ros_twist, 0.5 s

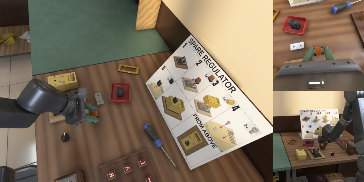R 234 -470 783, -2 -61 -79, -100 3 0, 38. Camera -70 -470 1363, 52 -27 -81, -30 -95 12

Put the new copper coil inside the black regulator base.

twist: {linear: {x: 0.074, y: 0.057, z: 0.135}, angular: {x: -0.01, y: 0.00, z: 0.00}}
gripper: {position: 0.000}
